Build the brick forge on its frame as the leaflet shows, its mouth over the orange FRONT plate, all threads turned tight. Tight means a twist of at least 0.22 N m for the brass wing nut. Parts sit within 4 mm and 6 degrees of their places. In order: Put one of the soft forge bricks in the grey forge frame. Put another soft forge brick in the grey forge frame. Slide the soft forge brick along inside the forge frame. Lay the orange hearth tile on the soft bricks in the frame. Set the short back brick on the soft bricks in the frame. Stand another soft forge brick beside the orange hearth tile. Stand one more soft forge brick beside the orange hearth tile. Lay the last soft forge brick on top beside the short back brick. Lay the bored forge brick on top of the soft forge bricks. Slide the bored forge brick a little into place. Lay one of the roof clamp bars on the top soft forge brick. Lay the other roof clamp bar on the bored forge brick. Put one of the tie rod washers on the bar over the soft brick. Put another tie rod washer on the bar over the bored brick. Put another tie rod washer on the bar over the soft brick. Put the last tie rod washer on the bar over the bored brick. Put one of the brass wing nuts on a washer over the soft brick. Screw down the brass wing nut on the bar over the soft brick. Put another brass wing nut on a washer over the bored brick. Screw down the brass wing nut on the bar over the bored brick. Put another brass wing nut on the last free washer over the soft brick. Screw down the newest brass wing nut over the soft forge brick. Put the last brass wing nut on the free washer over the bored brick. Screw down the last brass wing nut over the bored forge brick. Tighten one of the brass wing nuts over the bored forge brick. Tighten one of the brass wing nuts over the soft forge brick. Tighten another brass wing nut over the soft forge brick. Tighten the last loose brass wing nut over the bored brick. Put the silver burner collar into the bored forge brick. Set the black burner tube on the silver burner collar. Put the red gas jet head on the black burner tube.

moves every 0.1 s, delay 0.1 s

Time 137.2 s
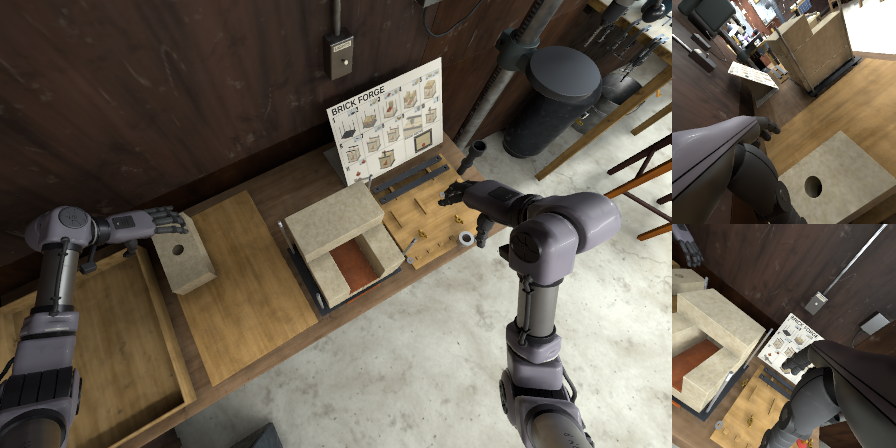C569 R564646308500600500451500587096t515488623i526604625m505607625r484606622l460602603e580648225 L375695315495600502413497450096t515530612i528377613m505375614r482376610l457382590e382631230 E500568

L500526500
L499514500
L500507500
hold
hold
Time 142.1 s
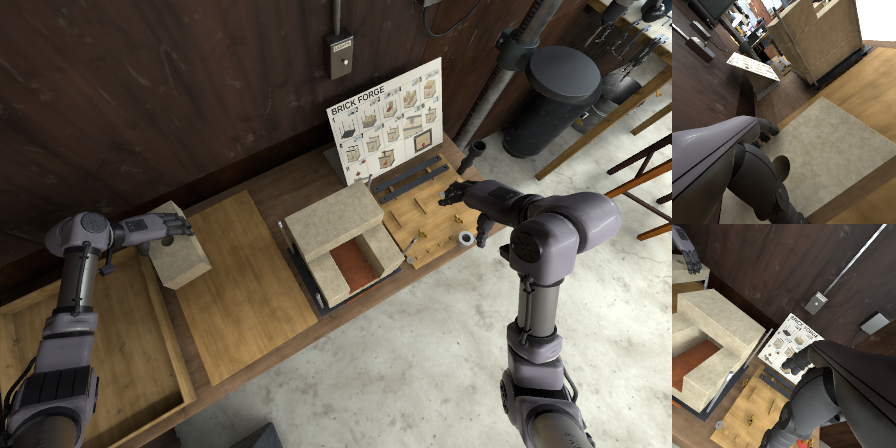C569 R564646308500600500451500587096t515488623i526604625m505607625r484606622l460602603e580648225 L379696316494600502418496443096t515509623i527385618m505385620r483385617l460395601e385634229 E500568

L526452509500485499500
L529452510501483499500t501465503i500515505r500508503
L530453509501483499500i500515505r500508503
L530456509500483499500i500515505r500508503
L530456510500483500500i500515505r500508503
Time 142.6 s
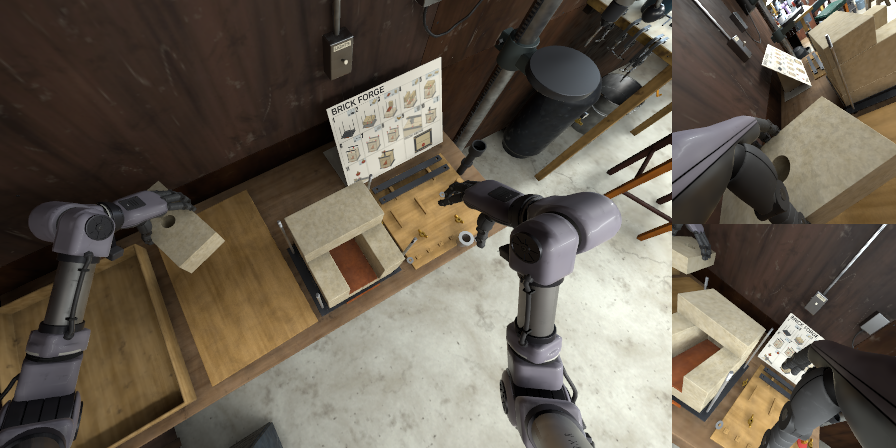C569 R564646308500600500451500587096t515488623i526604625m505607625r484606622l460602603e580648225 L393671320494600501437497422096t515509623i527385618m505385620r483385617l460395601e383633222 E500568

L531455510501483500500i500515505r500508503
L531455509500483499500i500515505r500508503
L531455510500483499500i500515505r500509503
L529457510500484500500i500515505r500509503
L525464508500486500500i500515505r500508503
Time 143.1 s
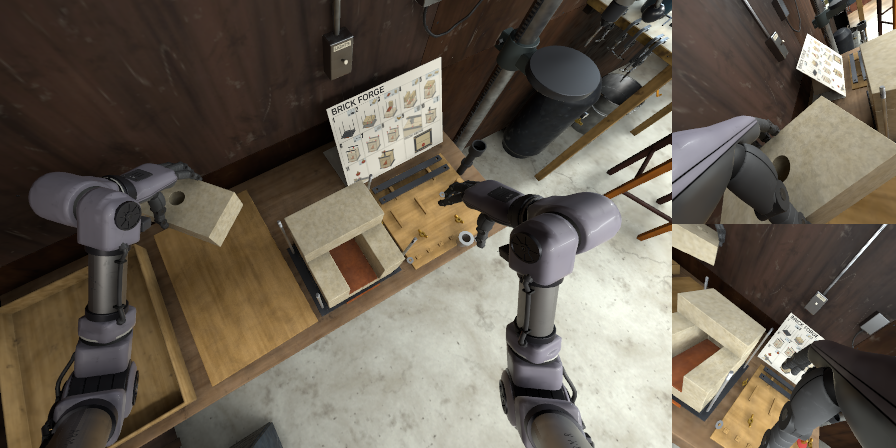C569 R564646308500600500451500587096t515488623i526604625m505607625r484606622l460602603e580648225 L410648324494600499466497406096t515509623i527385618m505385620r483385617l459394601e401642234 E500568

L518473506500490500500i500515505r500508503
L509485503i500515505r500508503
L503494502i500515505r500509503
Li500515505r500509503
Li500515505r500509503
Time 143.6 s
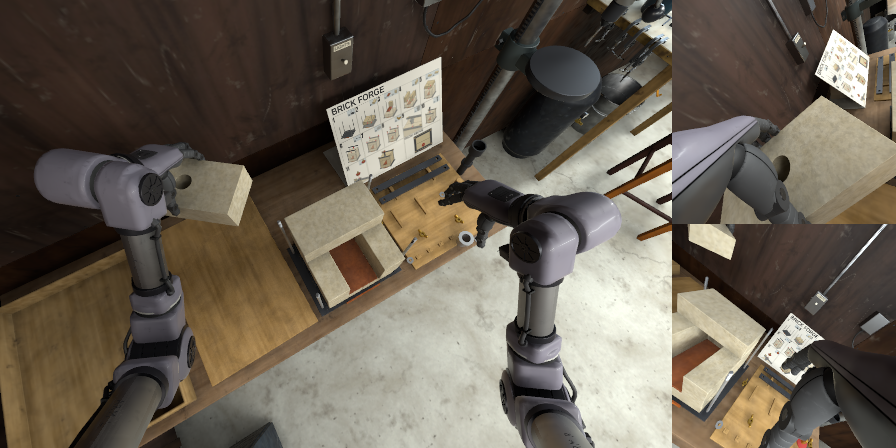C569 R564646308500600500451500587096t515488623i526604625m505607625r484606622l460602603e580648225 L418637326495600498481497402096t515509623i527385618m505385620r483385618l459394601e419644246 E500568

Li500515505r500508503
Li500514505r500508503
Li500514505r500508503
L499497501i500514505r500509503
Li500515505r500509503
Li500515505r500509503
Li501515505r500508503
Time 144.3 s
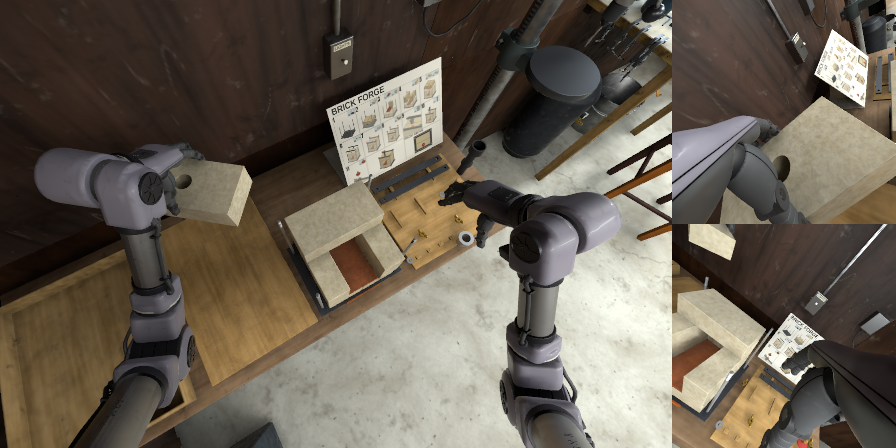C569 R564646308500600500451500587096t515488623i526604625m505607625r484606622l460602603e580648225 L418637326495600498481497402096t515509623i527384618m505385620r483385618l459394601e419644246 E500568

Li501515505r500508503
Li501515505r500508503 B500498501
Li501515505r500508503 B500494503
Li501515505m500513503r500509503 B499487507
Li501515505r500509503 B499481511
Lt500465503i501515505r500508503 B499474515
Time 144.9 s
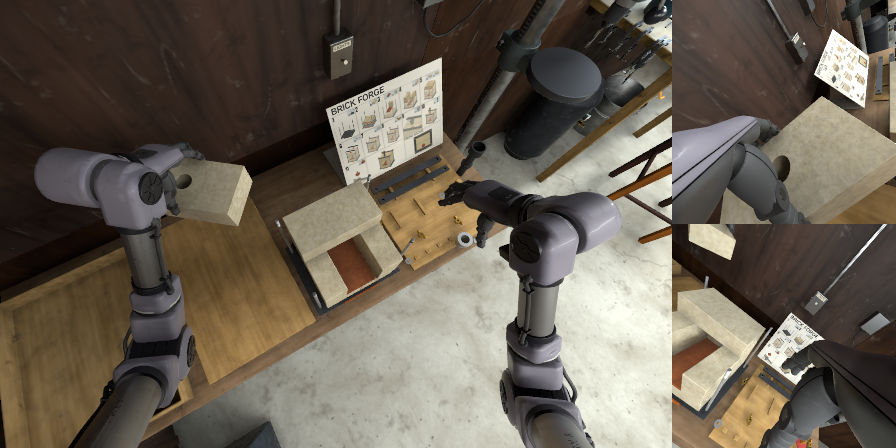C569 R564646308500600500451500587096t515488623i526604625m505607625r484606622l460602603e580648225 L419637326495600498481497402096t515509623i527384618m505385621r483385618l459394601e419644246 E500568

Li501514505m500513502r500508502 B498468518
Li501514505r500508502 B498462522
L500498500i501514505r500508502 B498456525
Li501515505r499507502 B498451528
Li501515505r499506502 B498447530
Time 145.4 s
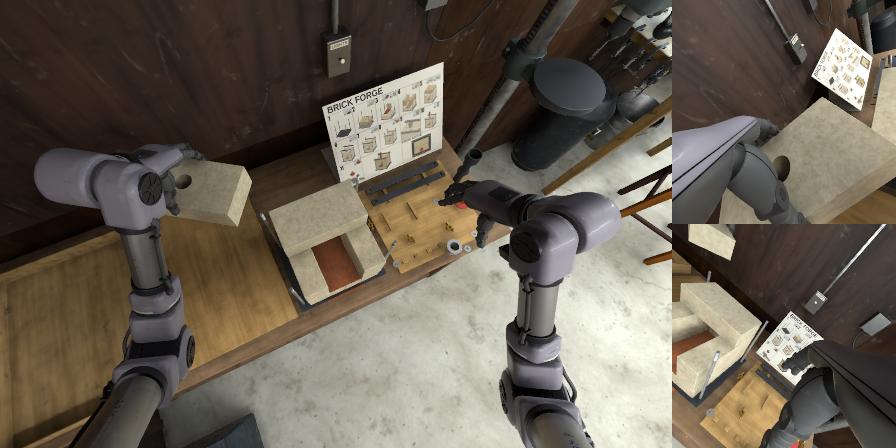C569 R568643309500600500448500586096t515488623i526604625m505607625r484606622l460602603e585645225 L422634322495600498484497401096t515509623i527384618m505385621r483385617l459394601e423641243 E500568

Li501515505r499506502 B498443533
Li501514505r499506502 B498438536
Li501514505r499507502 B498434537
Li501514505r499507502 B498432538
Li501514505r499507502 B498431539
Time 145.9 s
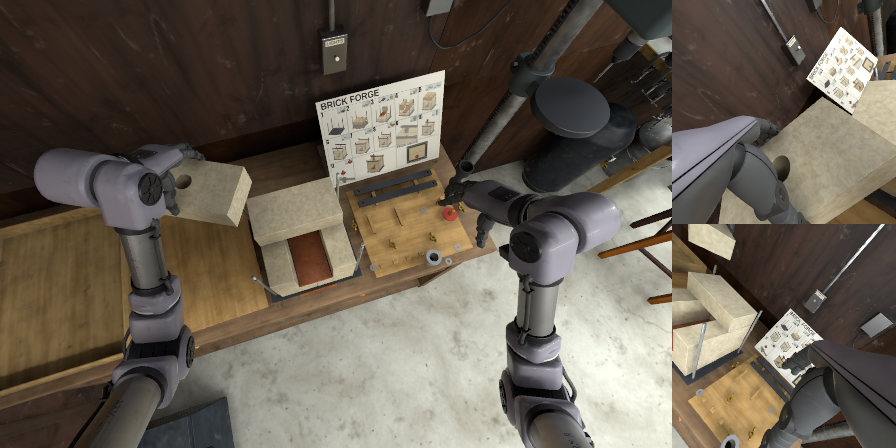C568 R572642310500600500449500586096t515488623i526604625m505607625r484606622l460602603e588644227 L426634324495600498484497401096t515509623i527384618m505385621r483385617l459394601e426640246 E500568

Li501514505r499506502 B498430541
Li501514505r499506502 B498429541
Li501514505r499506502 B498427541
Li501514505r499506502 B498427541
Li501514505r499506502 B498429541
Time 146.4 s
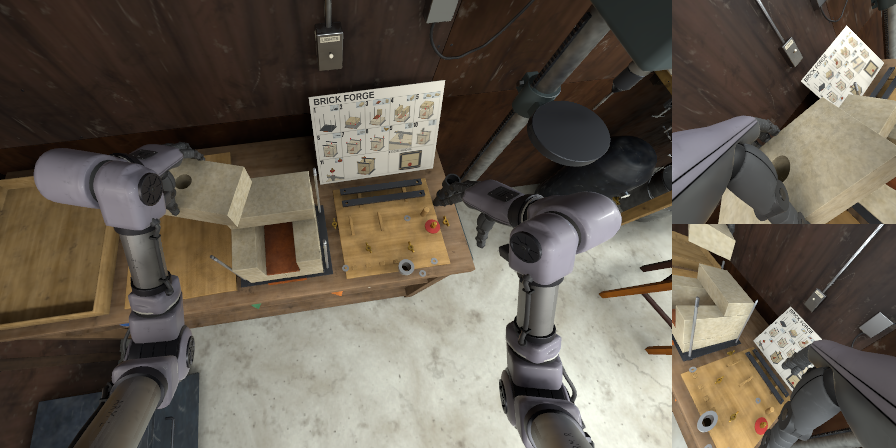C568 R568643309500600500448500586096t515488623i526604625m505607625r484606622l460602603e583645226 L422635323495600498484497401096t515509623i527384618m505385621r483385617l459394601e421641244 E500568

Li501514505r499506502 B498431540
Lt501466503i501514505r499506502 B498433539
Li501514505r499506502 B498436536
Li501514505r499506502 B498440534
Li501514505r499506502 B498444532
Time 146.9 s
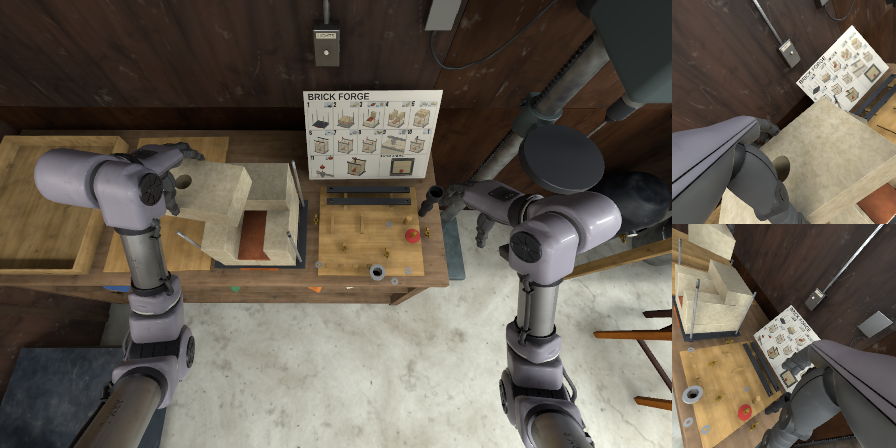C568 R570640309500600500448500585096t515488623i526604625m505607625r484606622l460602603e586642226 L423631321495600498485497401096t515509623i527384618m505385621r483385617l459394601e424638242 E500568

Li501514505r499506502 B498447530
Li501514505r499506502 B498453527
Li501514505r499506502 B498459524
Li501514505r499506502 B498465520
Li501514505r499506502 B499470517
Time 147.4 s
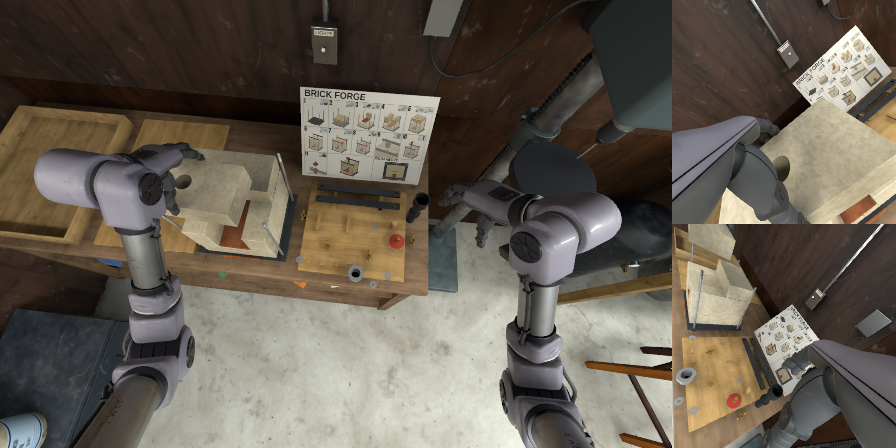C569 R567645309500600500449500586096t515488623i526604625m505607625r484606622l460602603e584647226 L421637323495600498484497401096t515509623i527384618m505385621r483385617l459394601e422643243 E500568

Li501514505m499513502r499506502 B499475514
Li501514505m499513502r499506502 B499482511
Li501514505m499513502r499507502 B499489507
Li502514504m499513502r499507502
Li502514504m499513502r499506502
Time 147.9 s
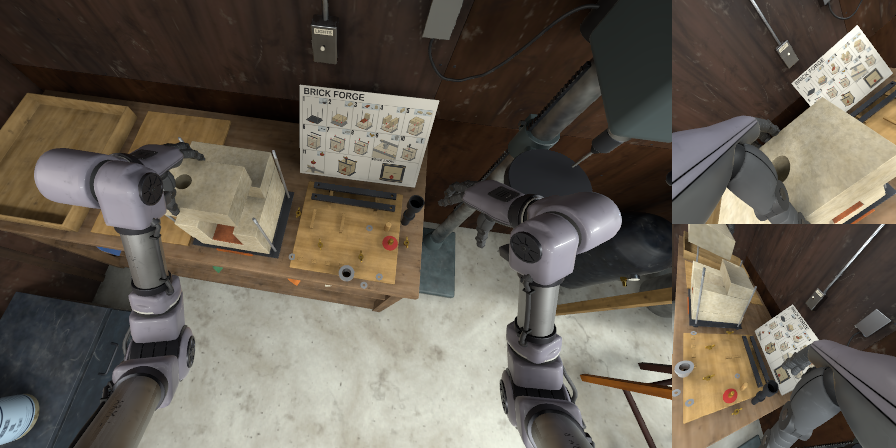C568 R568646312500600500449500586096t515488623i526604625m505607625r484606622l460602603e586648229 L422638327495600498483497402096t515509623i527384618m505385621r483385617l459394601e423644247 E500568

Li502514504m499513502r498506502
Lt502466503i502513505m499513502r498506502
Li502514505m499513502r498506502
Li502514505m499514502r498506502
Li502514505r498506502
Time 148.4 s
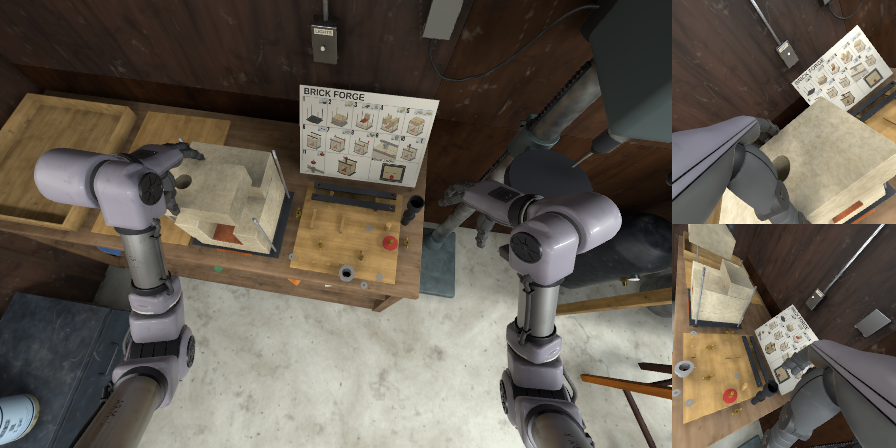C568 R567646311500600500450500586096t515488623i526604625m505607625r484606622l460602603e586648229 L421638327495600498483497402096t516509623i527384617m505385620r483385617l459394601e423644247 E500568

Li502514505r498506502
Lt500466503i502514505r498506502
Li502514505r498506502
L500499501i502514505r498506502
L497511501i502514505r498506502
L495527501500499500500i502514505r498506502
L496541501i502514505r498506502
L498548501i502514505r498506502
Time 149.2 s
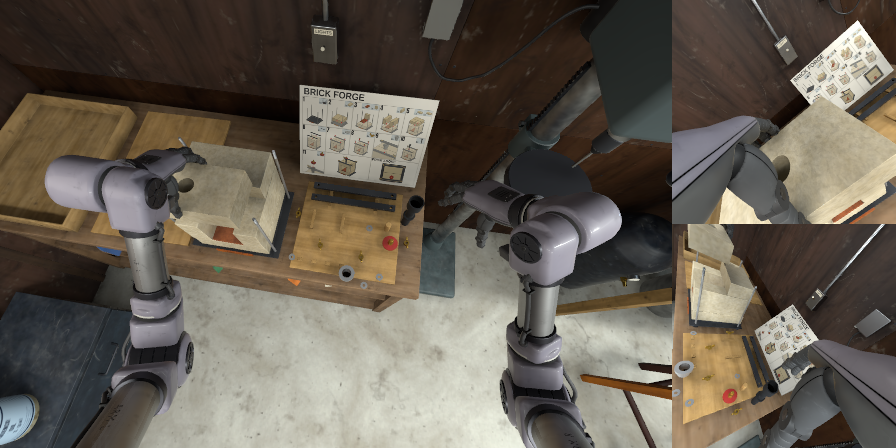C568 R567646311500600500450500586096t515488623i526604625m505607625r484606622l460602603e586648229 L420644327495600498483497401096t515509623i527384617m505385620r483385617l459394601e423646243 E500568

L499544500i502514505r498506502
L499535500i502514505r498506502
L500521501i502514505r498507502
L500508501i502514505r498507502
Li502514505r498506502
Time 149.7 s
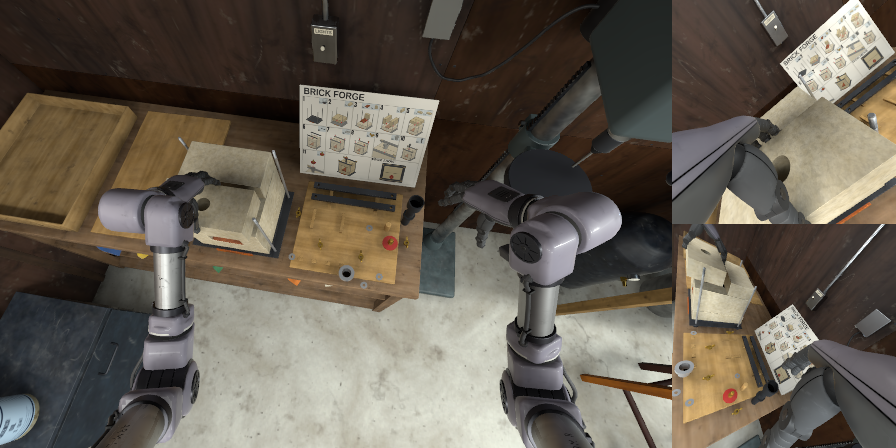C568 R567646311500600500450500586096t515488623i526604625m505607625r484606622l460602603e585648229 L420666327495600498483497401096t515509623i527384617m505385620r483385617l459394601e425650233 E500568

L500498500i502514505r498506502
Li502514505r498506502
Li502514505r498506502
Li502513505r498506502
Li502513505r498506502
L499498501i502514505r498506502
L499500501501500501500i502514505r498506502
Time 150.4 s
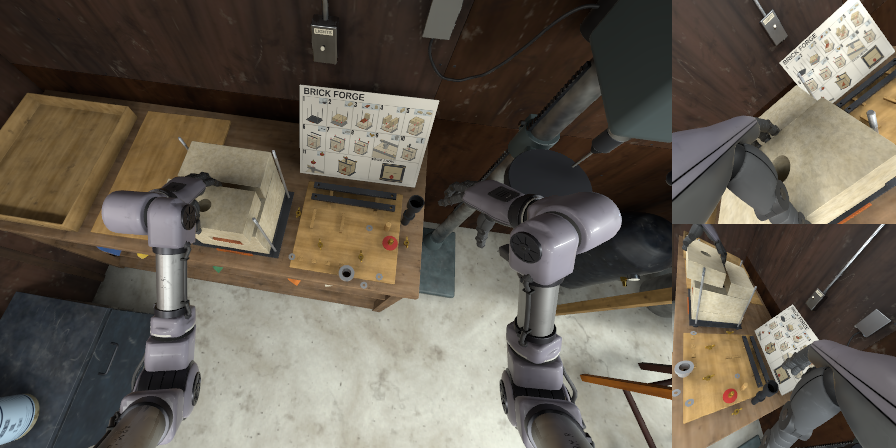C568 R567646311500600500450500586096t515488623i526604625m505607625r484606622l460602603e585648229 L420667327495600498483497401096t515509623i527384617m505385620r483385616l459394601e426651232 E500568

L499502501i503514505r498506502
L500503501501500500500t500466503i503514505r498506502
L500503501i503514505r498506502
L500503500i503514505m499514503r498507502
L500503501i503513505m499514503r498507502
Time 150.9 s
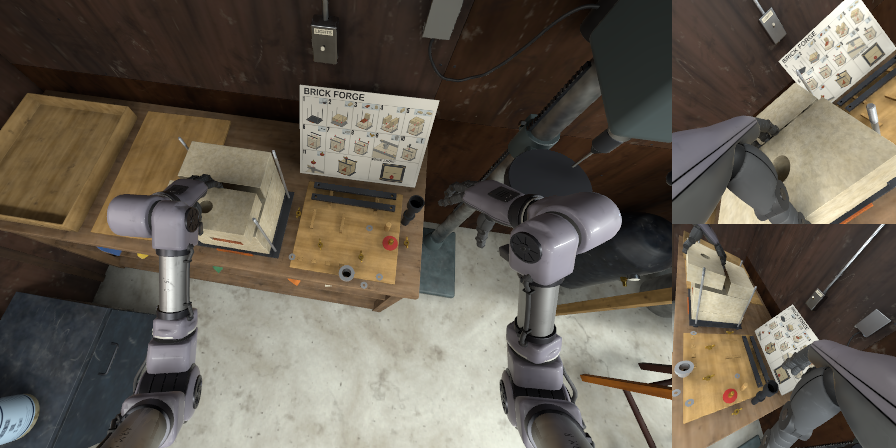C568 R567646311500600500450500586096t515488623i526604625m505607625r484606622l460602603e586648229 L420670328494600499483498401096t515509623i527384617m505385620r483385616l459394601e426651231 E500568

L499503501i503513504m499514502r498507502
L499502500i503513504m499514502r498506502
L499502500i503513504m499514502r498506502
L500502501i503513505m499514503r498506502
L500502501i503513505m499514503r498506502
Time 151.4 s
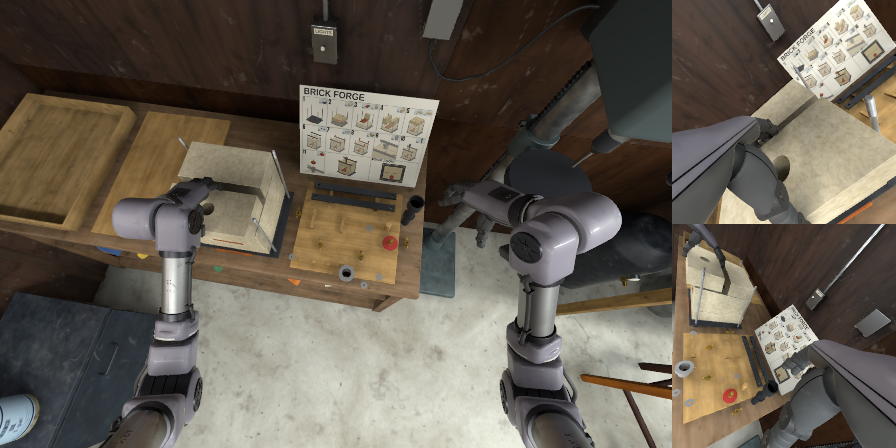C568 R567646311500600500450500586096t515488623i526604625m505607625r484606622l460602603e586648229 L420673328494600499483498401096t515509623i527384617m505385620r483385616l459394601e426652230 E500568

L500503501i503513505m499514503r498506502
L500503500i503513505r498507502
L500501500i503513504m499514502r498507502
L500497500i503513504m499514502r498507502
Li503513504m499514502r498506502
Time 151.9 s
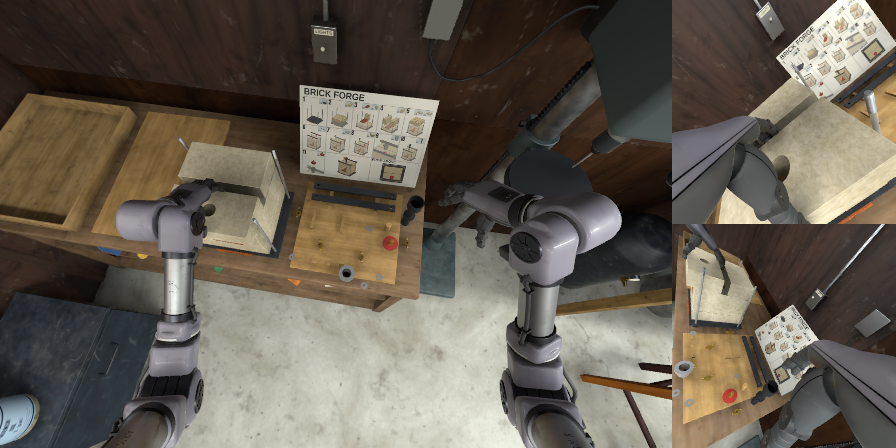C568 R567646312500600500450500586096t515488623i526604625m505607625r484606622l460602603e586648229 L420675328494600499484498401096t515509623i527384617m505385620r483385616l459394601e427652229 E500568

Li503513505m499514503r498506502
Li503513505m499514503r498506502
Li503513505m499514503r498506502
Lt500467503i503513505m499514503r498507502
L499500501t500483503i502506503m500507502r499503501l500499500
L499501501t500499500i500501500m500501500r500499500
Lt500501500i500500499m500499500
L500500500i500499499m500499499r500499499l500499499
L500499500t500499500m500499499r500499499l500499499
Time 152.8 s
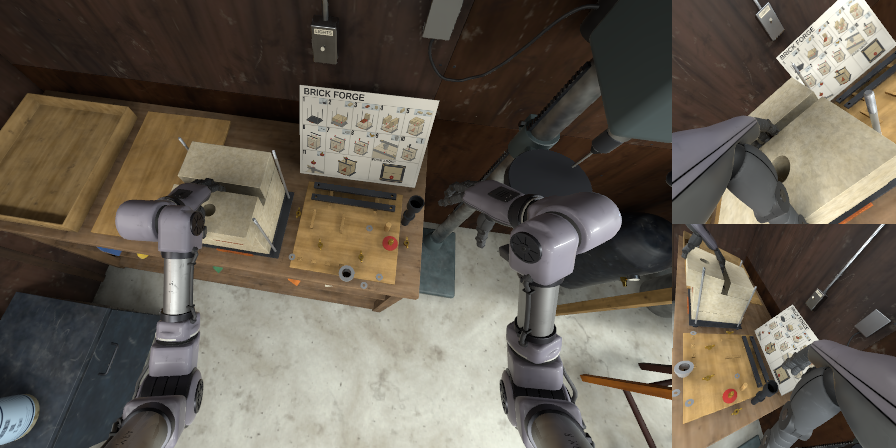C568 R567646312500600500450500586096t515488623i526604625m505607625r484606622l460602603e586648229 L420675328494600499483498401096t515512622i527383616m505384620r483384616l459394600e427652229 E500568

L500499500t500500499i500498499m500499498r500498498l500498499
L500497500502500499500t500502499i500497498m500497498r500497498l499497498
L500495499506500498500r500499499
L499494498510500496500i500500499
L499493497512500494500t500504499i500501501m500499499l500498498
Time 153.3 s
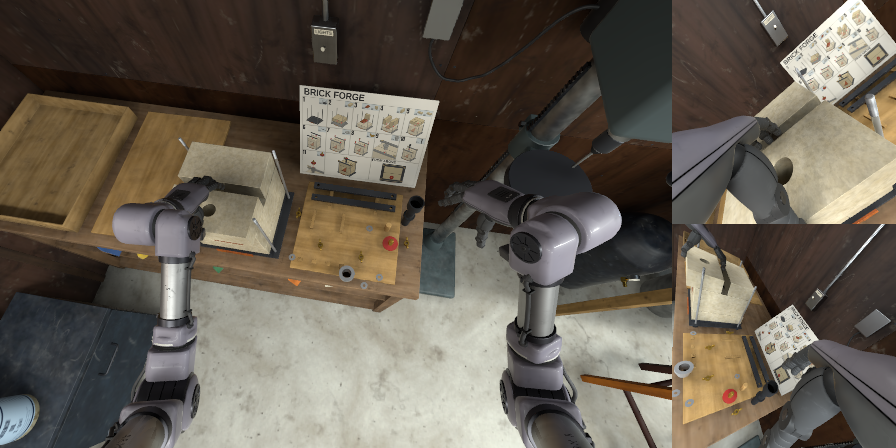C568 R567646312500600500450500586096t515488623i526604625m505607625r484606622l460602603e586648229 L420673328496600506483505401096t515514621i528380614m505381618r483381614l459391599e426652227 E500568

L499493498512501495500t500508497l499497497
L499495499509501496500t500509496r500499500l499494495
L500497499506500497500t500508497i500501501
Lt500505498i500501501
hold
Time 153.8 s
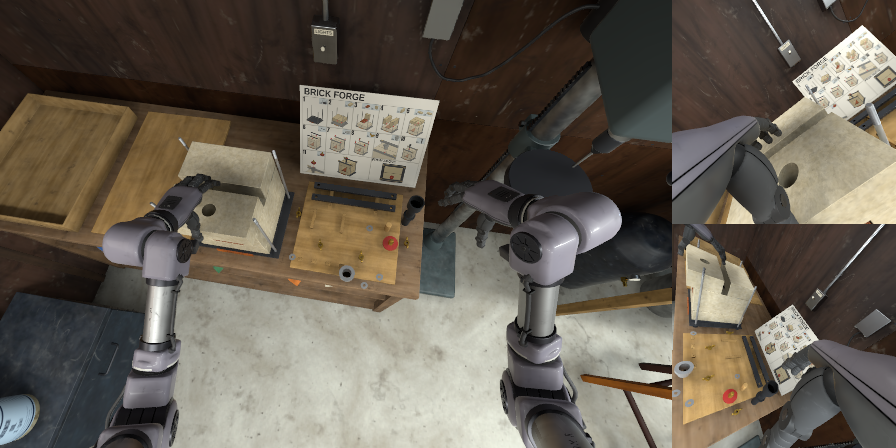C568 R567646312500600500450500586096t515488623i526604625m505607625r484606622l460602603e586648229 L420670328504598522484522404096t515524618i527381616m505380617r483381614l458388596e418651217 E500568

hold
L500500503m500501500
L501501506
L501502508
L501502507
L501501507
